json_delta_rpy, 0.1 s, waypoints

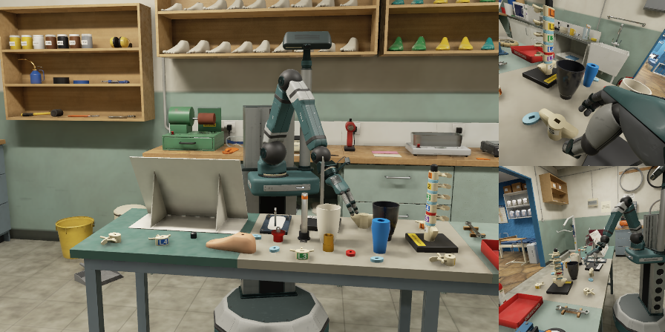R 499 225 75, 5 44 -90, 99 -12 0, 62, tips 15 8 125, 21 85 126, 4 86 125. Base. Camera 2137 -340 546, -98 11 -18, 11 99 0

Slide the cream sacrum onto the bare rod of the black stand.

{"arm": {"position": {"x": 1.1, "y": 9.9, "z": 0.0}, "rotation": {"roll": -0.1, "pitch": -0.7, "yaw": 0.7}, "grip": 0.59, "thumb": {"thumb_x": 0.0, "thumb_y": 5.0, "thumb_z": 0.0}, "index": {"index_x": 0.0, "index_y": -4.0, "index_z": 0.0}, "middle": {"middle_x": 0.0, "middle_y": -5.0, "middle_z": 0.0}}}
